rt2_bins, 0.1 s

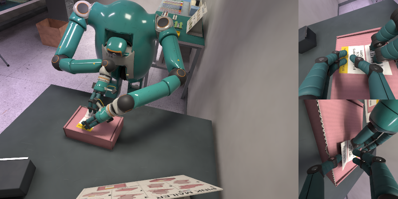R 480 -3 904, 74 -5 -67, 67 -3 74, 25, tips 0 -24 145, 12 18 147, -12 18 147. L 555 -6 893, 13 -74 -66, -95 10 -29, 6, tips 0 12 145, 12 -11 146, -12 -10 146. Base. Camera 1017 300 1558, -73 -6 -68, -19 97 12

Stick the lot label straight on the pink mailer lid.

0 127 128 129 128 128 128 210 128 129 128 128 128 128 128 128 128 129 128 128 128 128 128 241 128 128 128 128 128 128 128 128 128 128 128 128
